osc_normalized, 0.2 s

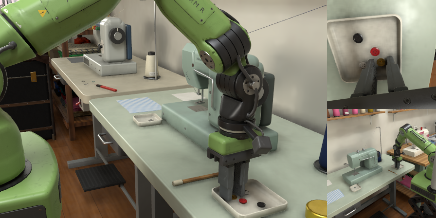R 459 -55 18, -1 0 -100, -99 -10 1, 22. Camera 76 -596 388, 38 88 -29, 92 -40 -1

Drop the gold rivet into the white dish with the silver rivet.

[0.003, -0.003, -0.009, 0.000, 0.000, 0.000, 0.54]
